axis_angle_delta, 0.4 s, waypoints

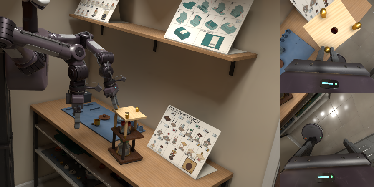R 267 -396 415, 0 0 -100, 0 -100 0, 110. L 513 32 302, 33 -16 -93, -43 -90 0, 19. Base. Camera 198 -1662 997, 24 91 -33, 97 -22 10

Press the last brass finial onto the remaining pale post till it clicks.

right position: 0.2 0.0 0.0; rotation: 0.18 0.97 0.15 0.1
left position: -0.1 0.2 -1.7; rotation: 0.50 0.74 0.45 1.5; gripper: 0.0
base: 0.0 0.1 0.0
